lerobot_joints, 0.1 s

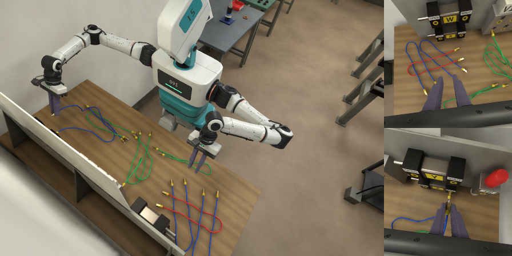R joints 119 71 -113 91 -87 72 16, 548 -449 192, 40 2 -92, 4 -100 -1, 14. L joints 113 75 -86 130 -86 94 55, 400 302 241, 36 1 -93, 0 -100 0, 26. Torso joints 329. Base. Camera 767 444 1095, -51 -26 -82, -56 83 9
{"right_j1.pos": 119.1, "right_j2.pos": 71.4, "right_j3.pos": -113.3, "right_j4.pos": 91.1, "right_j5.pos": -87.1, "right_j6.pos": 71.8, "right_j7.pos": 16.4, "right_grip.pos": 11, "left_j1.pos": 112.9, "left_j2.pos": 74.9, "left_j3.pos": -86.1, "left_j4.pos": 130.0, "left_j5.pos": -86.0, "left_j6.pos": 94.4, "left_j7.pos": 55.4, "left_grip.pos": 20, "t1.pos": 329.5, "forward.pos": 0.0, "left.pos": 0.0, "turn_left.pos": 0.0}

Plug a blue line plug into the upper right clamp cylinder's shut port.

{"right_j1.pos": 118.1, "right_j2.pos": 69.9, "right_j3.pos": -113.4, "right_j4.pos": 89.2, "right_j5.pos": -88.0, "right_j6.pos": 70.7, "right_j7.pos": 17.9, "right_grip.pos": 0, "left_j1.pos": 112.8, "left_j2.pos": 74.9, "left_j3.pos": -86.1, "left_j4.pos": 130.0, "left_j5.pos": -86.1, "left_j6.pos": 94.3, "left_j7.pos": 55.4, "left_grip.pos": 20, "t1.pos": 329.5, "forward.pos": 0.2, "left.pos": 0.0, "turn_left.pos": 0.0}
